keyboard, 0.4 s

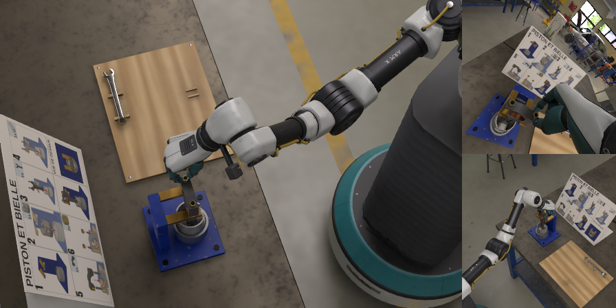R -55 1520 694, 0 100 0, -98 0 -21, 1, tips 11 35 125, 18 57 126, 7 45 70, -10 41 62, -22 41 56. Base. Camera 1751, 3 90 44, 100 -3 0

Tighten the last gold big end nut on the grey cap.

> thumb -1 -12 3 index -2 13 3
